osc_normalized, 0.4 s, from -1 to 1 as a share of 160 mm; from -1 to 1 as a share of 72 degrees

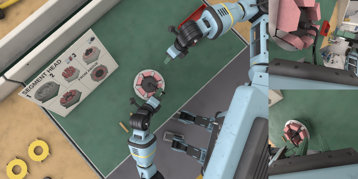R 373 -333 164, 14 31 -94, -50 -80 -34, 34. L 372 -175 126, -27 -82 -50, -19 -46 87, 7. Base. Camera 470 -53 1042, 3 -10 -99, -96 -30 0

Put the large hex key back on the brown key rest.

[0.000, 0.000, 0.000, 0.000, 0.000, 0.000, 0.38, 0.027, 0.047, 0.005, -0.003, 0.002, -0.116, 1.00, 0.000, 0.000, 0.000]
